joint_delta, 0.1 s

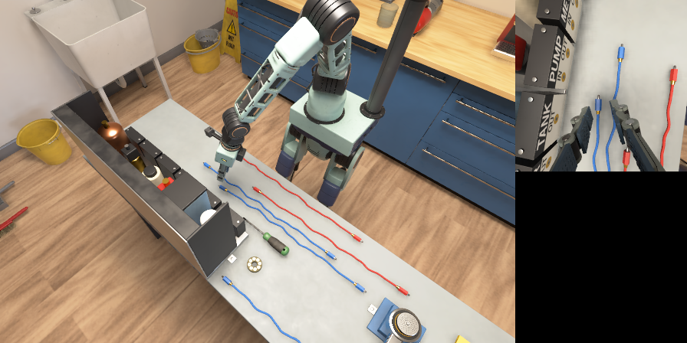R joints -23 30 -40 127 19 22 38, 428 -140 101, 10 -23 -97, -92 -40 0, 32. Torso joints 431. Base. Camera 791 365 976, -42 -39 -82, -66 75 -2

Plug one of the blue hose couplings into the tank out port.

R487563496470544509575499
